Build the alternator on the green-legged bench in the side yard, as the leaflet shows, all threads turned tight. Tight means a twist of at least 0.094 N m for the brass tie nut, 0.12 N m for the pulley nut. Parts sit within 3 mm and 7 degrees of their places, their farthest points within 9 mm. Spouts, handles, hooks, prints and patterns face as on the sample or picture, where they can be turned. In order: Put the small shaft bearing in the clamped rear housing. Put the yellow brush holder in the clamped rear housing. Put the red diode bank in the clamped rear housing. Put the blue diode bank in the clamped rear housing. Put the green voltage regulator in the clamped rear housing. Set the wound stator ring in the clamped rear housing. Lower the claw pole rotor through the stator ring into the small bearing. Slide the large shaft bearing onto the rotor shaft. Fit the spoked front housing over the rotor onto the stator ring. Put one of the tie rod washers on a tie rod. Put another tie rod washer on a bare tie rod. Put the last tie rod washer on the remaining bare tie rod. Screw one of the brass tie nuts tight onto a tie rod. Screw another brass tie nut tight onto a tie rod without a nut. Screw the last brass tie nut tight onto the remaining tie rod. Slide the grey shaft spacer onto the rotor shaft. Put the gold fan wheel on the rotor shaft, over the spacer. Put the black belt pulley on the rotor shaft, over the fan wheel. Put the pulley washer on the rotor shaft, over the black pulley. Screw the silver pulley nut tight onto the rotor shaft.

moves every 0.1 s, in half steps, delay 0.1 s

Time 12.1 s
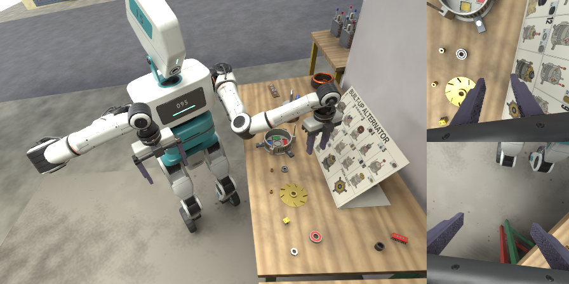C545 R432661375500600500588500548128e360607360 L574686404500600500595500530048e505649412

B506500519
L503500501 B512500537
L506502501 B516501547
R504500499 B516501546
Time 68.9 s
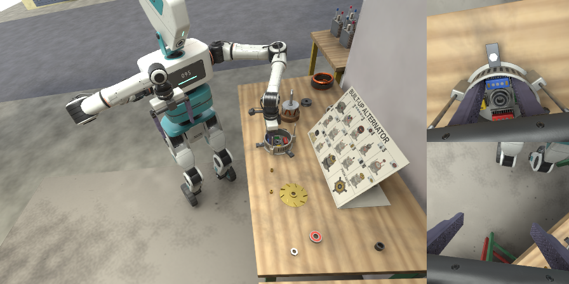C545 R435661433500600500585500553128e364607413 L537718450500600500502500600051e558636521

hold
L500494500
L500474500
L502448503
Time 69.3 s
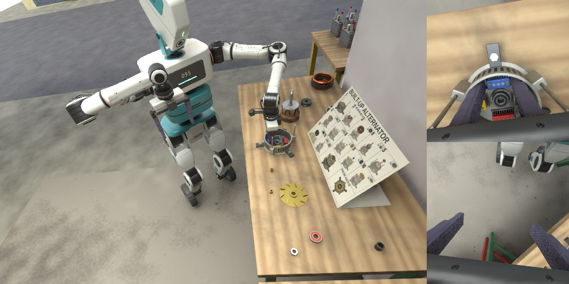C545 R436661433500600500585500553128e364607413 L537718450500600500502500600047e557636520

L508432504
L519428507
L542430515
L561434527
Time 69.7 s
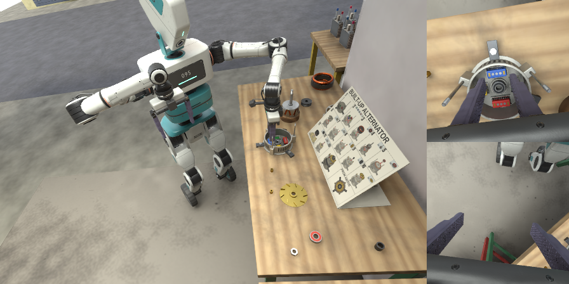C545 R435661433500600500585500553128e364607413 L539705451500600500502500600046e558630523

L562438545
L552442559
L532446570
L515450577
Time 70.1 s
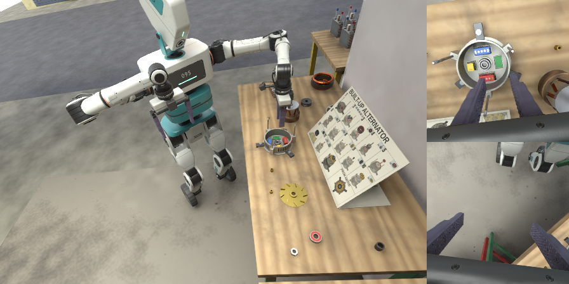C545 R436661433500600500585500553128e364607413 L552691460500600499502501600046e561626535

L502460564
L497470543e500488539
L497486521
hold
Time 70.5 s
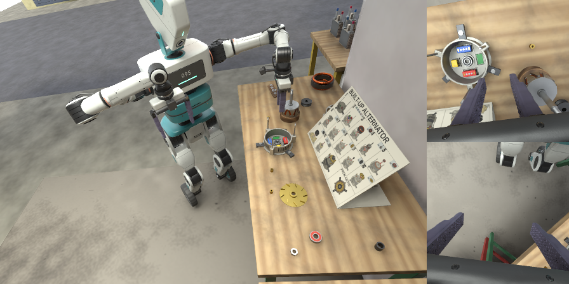C545 R435661433500600500585500553128e364607413 L553682474500600499502501600046e561624548

hold
hold
B501500500
B510500500
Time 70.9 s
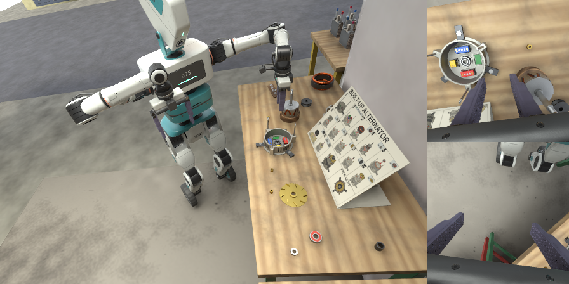C545 R435661433500600500585500553128e364607413 L553681474500600500502500600046e561624549

B525500500
B538500499
B544500499
B541500499
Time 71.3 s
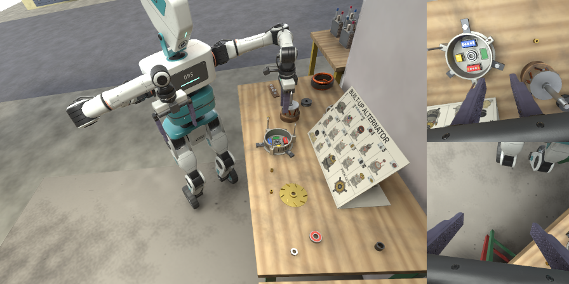C545 R440661425500600500585500553128e369607405 L558681466500600500502500600046e566624540

B529500500
B513500499
B507500492
B513500479
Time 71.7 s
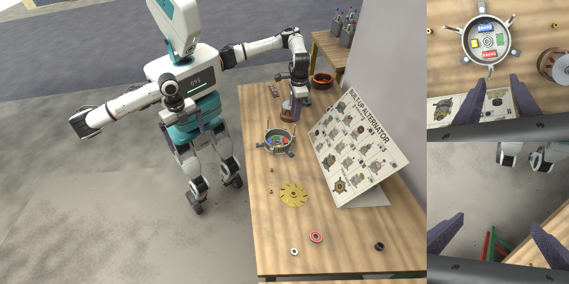C545 R448661413500600500585500553128e376607394 L566682454500600500502500600046e574624528

L498500497 B525499464
R502504492 B536498450
L500502493 B544498440
R497500499 B549497434
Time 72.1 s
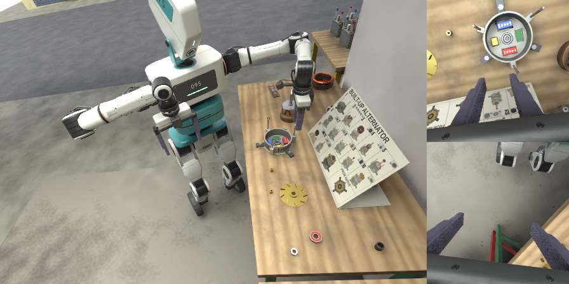C545 R443661405500600500590500544128e369607392 L564681433500600500513500599046e580624506

L499500498500502500500 B551497431
B551497431
B548497434
B543497441
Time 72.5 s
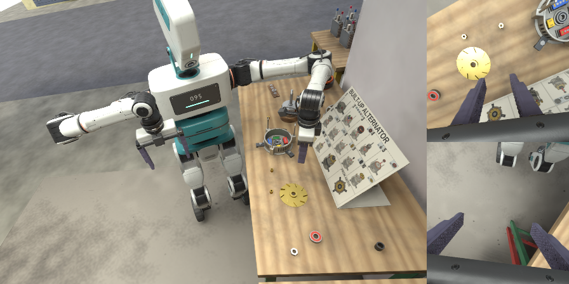C545 R431661386500600500597500524128e356607389 L555681388500600500534500594046e586624456

B535498451
B525499464
L503498505 B515500479
R502498503
